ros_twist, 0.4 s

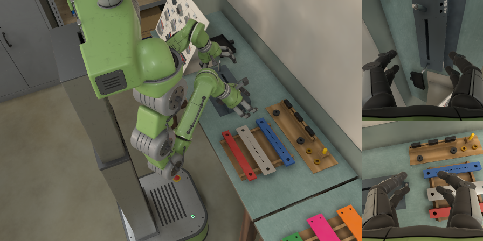R 434 -84 1001, 67 -3 -74, -11 -99 -6, 62, tips 18 -39 146, 18 39 147, -18 39 147, -18 -39 147. L 426 151 1011, 46 3 -89, -88 12 -45, 108, tips 18 62 147, 18 -62 147, -18 -62 147, -18 62 146. Base. Camera -43 -822 1999, 16 60 -78, 93 -36 -8

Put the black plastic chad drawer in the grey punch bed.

right_twist: {linear: {x: -0.025, y: -0.067, z: -0.036}, angular: {x: 0.30, y: -0.02, z: -0.61}}
right_gripper: {position: 0.062}
right_thumb: {thumb_x: 0.000, thumb_y: 0.000, thumb_z: 0.000}
right_index: {index_x: 0.000, index_y: 0.000, index_z: 0.000}
right_middle: {middle_x: 0.000, middle_y: 0.000, middle_z: 0.000}
right_ring: {ring_x: 0.000, ring_y: 0.000, ring_z: 0.000}
left_twist: {linear: {x: 0.142, y: 0.177, z: -0.016}, angular: {x: 0.37, y: 0.41, z: 0.24}}
left_gripper: {position: 0.108}
left_thumb: {thumb_x: 0.000, thumb_y: 0.000, thumb_z: 0.000}
left_index: {index_x: 0.000, index_y: 0.000, index_z: 0.000}
left_middle: {middle_x: 0.000, middle_y: 0.000, middle_z: 0.000}
left_ring: {ring_x: 0.000, ring_y: 0.000, ring_z: 0.000}
cmd_vel: {linear: {x: 0.000, y: 0.000}, angular: {z: 0.000}}
